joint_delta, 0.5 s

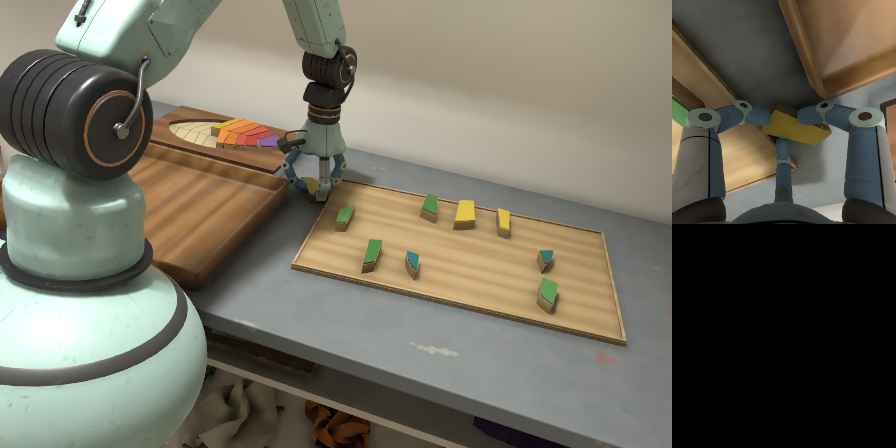R joints 10 42 97 2 35 -46, 487 -92 16, -4 1 -100, 83 56 -3, 34, tips 0 -25 132, 22 12 132, -22 12 132. Torso joints 278. Base. Camera -535 -459 600, 82 25 -51, 35 -93 10

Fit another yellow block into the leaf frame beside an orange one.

R484442506496550537485t500501499i495499498m505499498 B500500500
